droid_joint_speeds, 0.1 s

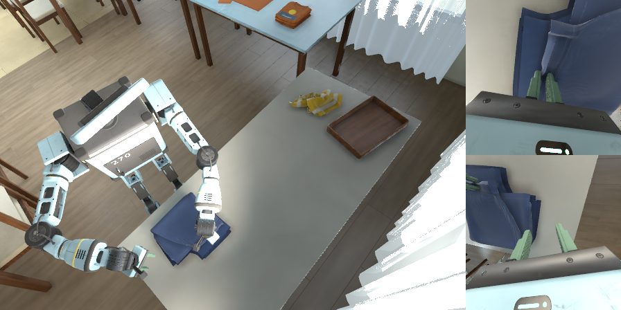R joints 106 35 -96 81 -79 73 15, 554 -171 154, -3 25 -97, 48 -85 -23, 49. L joints 89 10 -81 49 -99 88 -39, 571 101 49, -17 -5 -98, -96 -21 18, 12. Torso joints 472. Base. Camera 1052 105 1404, -49 21 -84, 55 83 -11

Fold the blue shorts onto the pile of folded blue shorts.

[0.00, 0.01, 0.00, 0.01, 0.00, 0.00, 0.00, 0.56, 0.03, 0.03, 0.01, 0.07, 0.01, 0.04, 0.04, 0.91, 0.000, 0.000, 0.000, 0.00]
